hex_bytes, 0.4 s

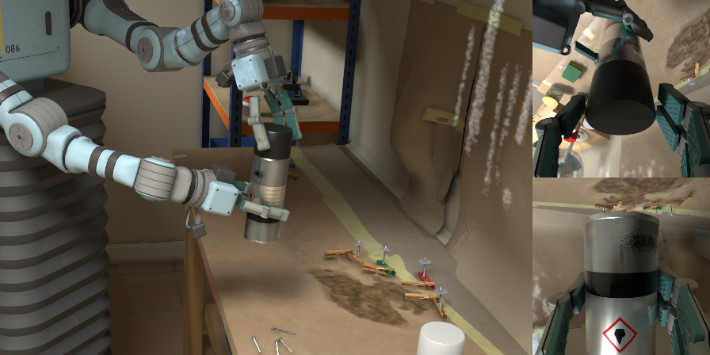R 34 526 1259, 84 35 41, -44 1 90, 64. L 37 395 1259, 31 91 -27, 51 8 85, 80. Camera 785, 2 35 94, 100 -5 0

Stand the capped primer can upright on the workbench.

8008008008008008008C38D87F59C77F78AA7FB54A
